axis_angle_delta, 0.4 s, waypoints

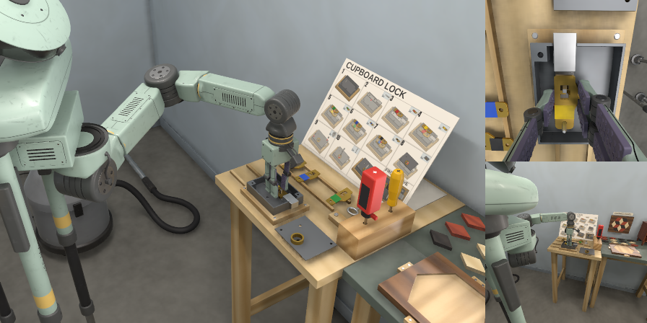R 704 81 49, 0 -2 -100, -91 -42 1, 29. Base. Camera 464 -1026 932, 10 81 -58, 99 -12 0

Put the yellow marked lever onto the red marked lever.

position: 0.0 0.0 0.0; gripper: 4.4
